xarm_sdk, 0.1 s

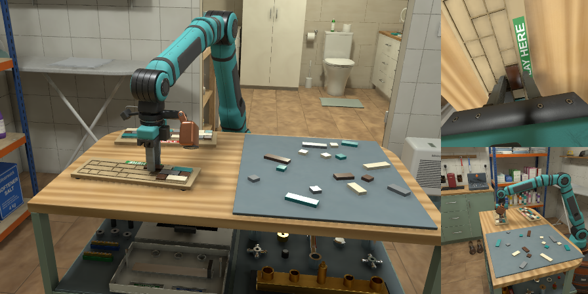R 715 -445 31, 0 0 -100, -90 44 1, 36. Camera 1756 -537 492, -90 25 -37, 26 97 2
arm.set_servo_cartesian([715.0, -445.1, 31.1, 179.7, 0.0, -116.0])
arm.set_gripper_position(275)

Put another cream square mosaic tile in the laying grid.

arm.set_servo_cartesian([715.3, -441.5, 40.9, 179.6, 0.0, -116.3])
